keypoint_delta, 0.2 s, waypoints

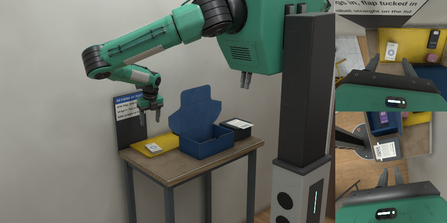R 362 450 1699, -16 98 -14, -61 1 79, 18. L -105 551 1526, -8 98 17, 89 -1 46, 66. Base. Camera 699, -1 32 95, 100 4 0

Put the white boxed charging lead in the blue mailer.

R500500500500500500500500500 L502551499500500503500500504 B500500500
